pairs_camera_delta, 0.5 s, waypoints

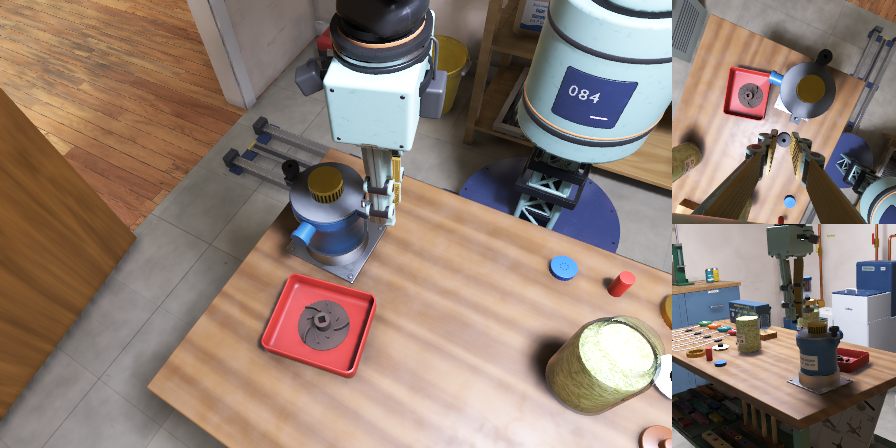R 67 -31 600, 11 55 83, 27 -82 51, 25. Camera 1481, -11 -55 -83

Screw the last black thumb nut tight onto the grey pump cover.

position x=-32 y=-31 z=+5 rotation rx=-3.9 ry=-20.6 rz=-31.2 grip=-25
